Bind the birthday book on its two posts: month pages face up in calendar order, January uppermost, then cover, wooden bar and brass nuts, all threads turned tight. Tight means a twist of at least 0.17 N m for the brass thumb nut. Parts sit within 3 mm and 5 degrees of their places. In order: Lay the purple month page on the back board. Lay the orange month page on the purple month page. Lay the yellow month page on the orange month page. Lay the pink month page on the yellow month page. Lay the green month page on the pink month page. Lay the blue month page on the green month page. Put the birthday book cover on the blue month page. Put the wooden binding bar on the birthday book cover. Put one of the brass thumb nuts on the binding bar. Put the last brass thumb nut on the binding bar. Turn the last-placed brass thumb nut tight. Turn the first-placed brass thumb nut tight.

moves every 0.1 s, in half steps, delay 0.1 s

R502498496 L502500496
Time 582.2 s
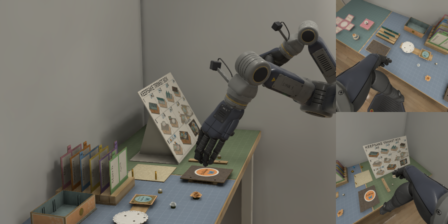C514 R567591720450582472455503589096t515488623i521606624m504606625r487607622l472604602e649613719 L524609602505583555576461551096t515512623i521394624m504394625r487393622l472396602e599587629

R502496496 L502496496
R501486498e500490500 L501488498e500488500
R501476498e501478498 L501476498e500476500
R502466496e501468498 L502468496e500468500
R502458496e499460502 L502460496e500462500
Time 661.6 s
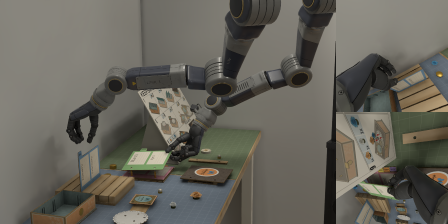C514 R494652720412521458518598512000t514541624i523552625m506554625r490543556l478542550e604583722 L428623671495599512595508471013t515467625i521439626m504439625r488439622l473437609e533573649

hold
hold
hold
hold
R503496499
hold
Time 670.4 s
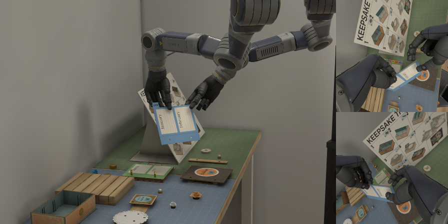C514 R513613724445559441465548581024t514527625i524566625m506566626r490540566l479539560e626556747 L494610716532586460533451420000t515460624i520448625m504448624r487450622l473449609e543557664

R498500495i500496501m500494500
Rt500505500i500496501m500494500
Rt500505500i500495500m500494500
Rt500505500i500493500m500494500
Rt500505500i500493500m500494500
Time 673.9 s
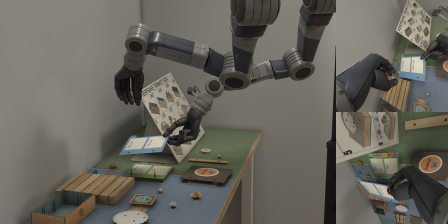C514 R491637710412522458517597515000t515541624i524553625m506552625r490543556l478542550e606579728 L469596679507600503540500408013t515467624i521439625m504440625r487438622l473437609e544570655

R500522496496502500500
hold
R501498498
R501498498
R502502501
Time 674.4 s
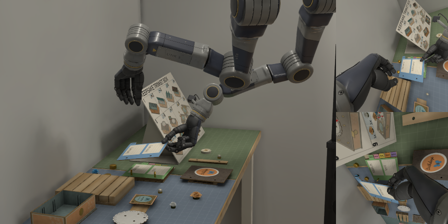C514 R490641710411521458518598512000t515541624i524553625m506552625r490543556l478542550e605580726 L469596680507600503540500408013t515467624i521439625m504440625r487438622l473437609e544570655

R506514514506500501500
R511528526512500504500
R515536532512500504500
R514534530512502504500
R509530523510502503500
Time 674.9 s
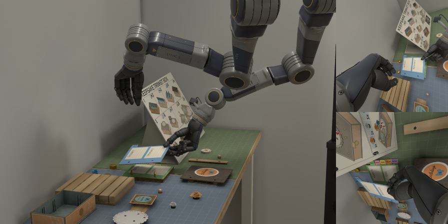C514 R493648716411522460515597519000t515541624i524553625m506552625r490543556l478542550e606581725 L469596680507600503540500408013t515467624i521439625m504440625r487438622l473437609e544570655

R506526514506500501500e491500500
R503514506e494498503
R502502501502500501500e496498503
hold
Rt501518493
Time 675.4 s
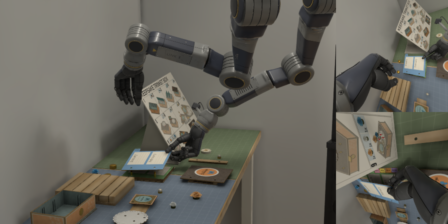C514 R493652719411522461514596523000t515541624i524553625m506552625r490543556l478542550e605581725 L469596680507600503540500408013t515467624i521439625m504440625r487438622l473437609e544570655

hold
hold
R501500498 L501500498
R501504498
R501506498
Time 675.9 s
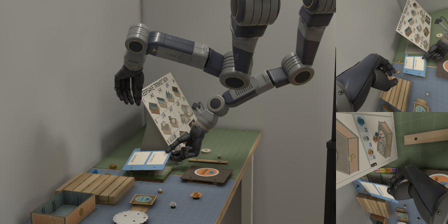C514 R493653719411522461514596523000t515541624i524553625m506552625r490543556l478542550e605581724 L469596680507600503540500408013t515467624i521439625m504440625r487438622l473437609e544570655

R502508496
R502508496
R501508498
R503510499
R502510496
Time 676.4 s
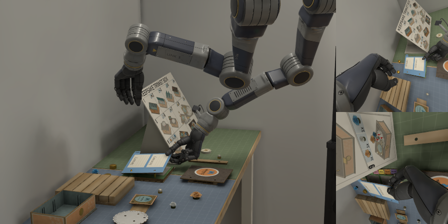C514 R493655719411522461514596523000t515541624i524553625m506552625r490543556l478542550e604582723 L469596680507600503540500408013t515467624i521439625m504440625r487438622l473437609e544570655

R502506496
hold
R501498498
hold
hold
R501494498503500499500
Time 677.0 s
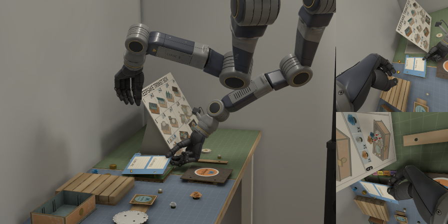C514 R494657719411522461514596523000t515541624i524553625m506552625r490543556l478542550e604582723 L469596680507600503540500408013t515467624i521439625m504440625r487438622l473437609e544570655

R501492498505500498500
hold
R503500499
hold
R502500496
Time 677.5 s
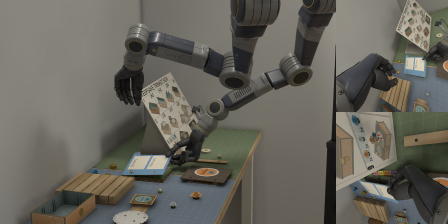C514 R493656719411524462515596525000t515541624i524553625m506552625r490543556l478542550e604582723 L469596680507600503540500408013t515467624i521439625m504440625r487438622l473437609e544570655

R502500496
hold
hold
R501502498501500494500
R501506498503500490500
R501508498506500489500
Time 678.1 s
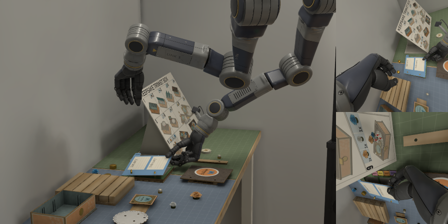C514 R494657719411527462518595525000t515541624i524553625m506552625r490543556l478542550e602581724 L469596680507600503540500408013t515467624i521439625m504440625r487438622l473437609e544570655

R499508497506500488500
R499506497506500485500
R500506496506500485500e471484512
R500506496508500484500
R502504496507500486500
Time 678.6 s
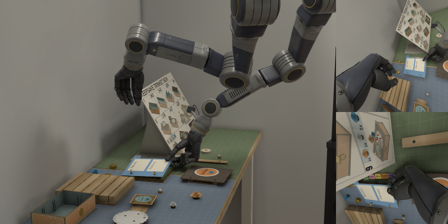C514 R493660719416541465531590531000t515541624i524553625m506552625r490543556l478542550e596578727 L469596680507600503540500408013t515467624i521439625m504440625r487438622l473437609e544570655

R502504496505500491500t500518492i497491496m500493495
hold
hold
R501502498
Rt500513495i499493497m500495497
R501502498502498496500t500505498i500498499m500498499
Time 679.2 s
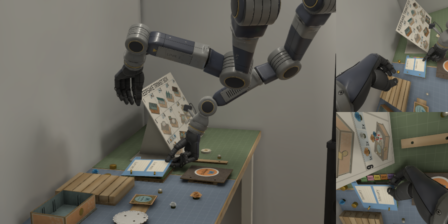C514 R493660719418545465535588533000t515541624i522554625m506552625r490543556l478542550e594577727 L469596680507600503540500408013t515467624i521439625m504440625r487438622l473437609e544570655

R502500496504498493500t500499500i500501500m500501500
R502498496504500488500t500498500i500502500m500502500
R504494497505500487500t500497500i500503500m500504500
R514492503507500483500t500496500i500504500m500505500
R528490510507500481500t500494500i500506500m500509500r500498504l500498504
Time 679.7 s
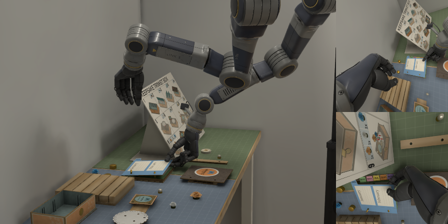C514 R494660719423554467543583536004t515537624i523557625m507555625r490543556l478542550e591575729 L469596680507600503540500408013t515467624i521439625m504440625r487438622l473437609e544570655

R541484517507500486500m500506500r500499504l500499503e516488522
R548480516505498491500i501503500r500498507l501498505e531490523
R530476511506496497500l501499502e525492517
R510476503512494499500i501500500r500500503l500500502
R502476496513492500500r500500502l500500502
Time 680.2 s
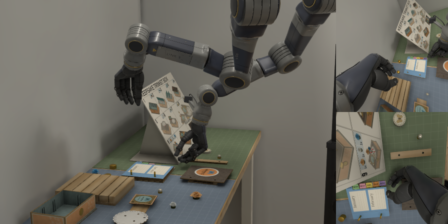C514 R503656724429564470549576543015t516532624i524562625m507562625r490540563l479540556e597572734 L469596680507600503540500408013t515467624i521439625m504440625r487438622l473437609e544570655

R500474496515490501500r500500502e505500503
R504470500517488502500l500500502e513506498
R511466506520486501500r500500501l500500502e523510494
R522462514522484500500r500500501e539518491
R535460523526482502500e553520489
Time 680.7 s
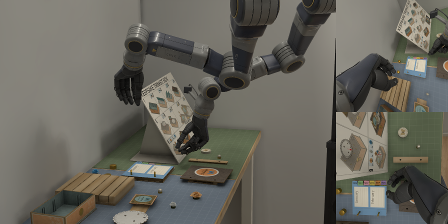C514 R505648725432568473543567560015t516532624i524562625m507562625r490540565l478540559e603574733 L469596680507600503540500408013t515467624i521439625m504440625r487438622l473437609e544570655

R549460535528482503500l501499501
R559462542530480502500
R563462544530480502500e571480519
R563462544530480502500e569470523
R563462544530480502500e570464521
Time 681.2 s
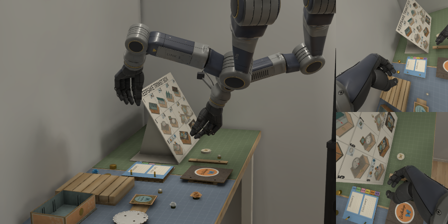C514 R520637736435573480528548583015t516532624i524562625m507562625r490540566l479539560e623571736 L469596680507600503540500408013t515467624i521439625m504440625r487438622l473437609e544570655

R563462544530480502500e570460516
R563462544530480502500e571456515
R564462542529480501500e571454510
R564464542529480501500e577464491
R563462544530480502500e581472475
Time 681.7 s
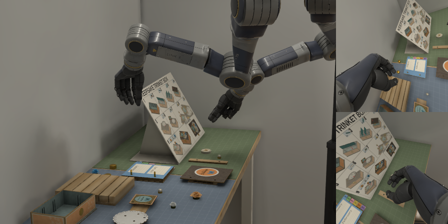C514 R538627749436576489510522597015t516532624i524562625m507562625r490540566l479539560e644560738 L469596680507600503540500408013t515467624i521439625m504440625r487438622l473437609e544570655

R563462544530480502500
R558464540528482503500
R535478523517488502500
hold
hold
